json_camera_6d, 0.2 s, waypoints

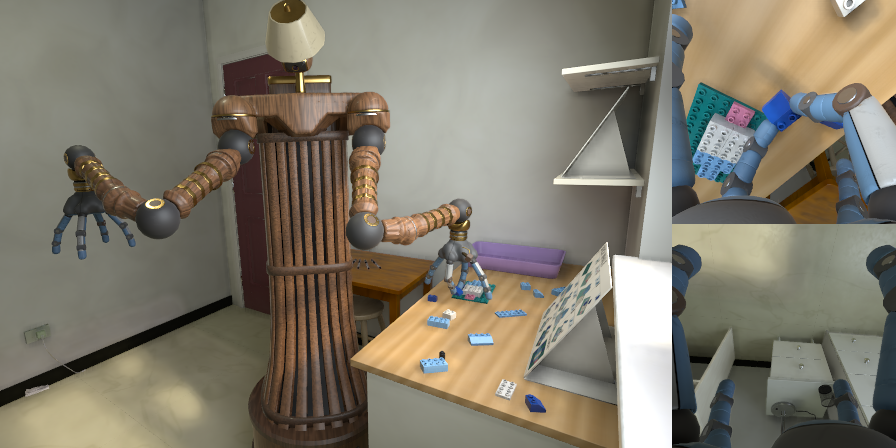R -790 71 1227, 4 98 20, 26 18 -95, 195, tips 0 -110 179, 109 0 179, 0 109 179, -109 0 179. L 434 230 1350, 2 98 19, -69 15 -71, 25, tips 0 22 177, 116 0 177, 0 -23 177, -116 0 177. Base. Camera 566, -4 -98 -20
{"right": {"position": [-0.790, 0.071, 1.227], "rotation": [0.964, -0.088, 0.250, 0.262, 0.179, -0.948], "gripper": 0.195, "thumb": [0.000, -0.110, 0.179], "index": [0.109, 0.000, 0.179], "middle": [0.000, 0.109, 0.179], "ring": [-0.109, 0.000, 0.179]}, "left": {"position": [0.434, 0.230, 1.350], "rotation": [0.722, 0.114, -0.682, -0.692, 0.154, -0.706], "gripper": 0.025, "thumb": [0.000, 0.022, 0.177], "index": [0.116, 0.000, 0.177], "middle": [0.000, -0.023, 0.177], "ring": [-0.116, 0.000, 0.177]}, "base": [0.000, 0.000, 0.000]}

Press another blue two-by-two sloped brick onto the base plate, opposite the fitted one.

{"right": {"position": [-0.790, 0.071, 1.227], "rotation": [0.964, -0.087, 0.250, 0.262, 0.179, -0.948], "gripper": 0.195, "thumb": [0.000, -0.110, 0.179], "index": [0.109, 0.000, 0.179], "middle": [0.000, 0.109, 0.179], "ring": [-0.109, 0.000, 0.179]}, "left": {"position": [0.490, 0.220, 1.375], "rotation": [0.785, 0.096, -0.612, -0.619, 0.173, -0.766], "gripper": 0.010, "thumb": [0.000, 0.001, 0.164], "index": [0.116, 0.000, 0.177], "middle": [0.000, 0.008, 0.157], "ring": [-0.116, 0.000, 0.177]}, "base": [0.000, 0.000, 0.000]}
